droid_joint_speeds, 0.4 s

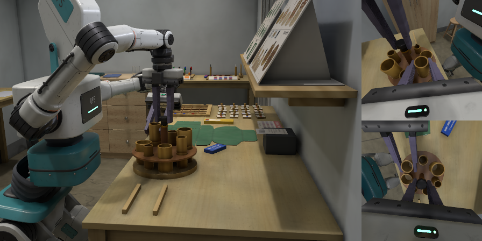R joints 135 12 -107 89 -46 87 -2, 393 -14 172, 0 0 -100, 95 -33 0, 34. L joints 92 59 -82 120 -46 56 -48, 351 38 119, -14 -81 -57, -98 17 0, 42. Torso joints 192. Base. Camera 579 -1248 458, -10 97 -23, 99 10 -2

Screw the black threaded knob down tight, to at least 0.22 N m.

[0.29, -0.11, -0.36, 0.03, 0.31, -0.23, 1.64, 0.81, 0.00, 0.00, 0.00, 0.00, 0.00, 0.00, 0.00, 0.70, 0.002, 0.000, 0.000, 0.000]
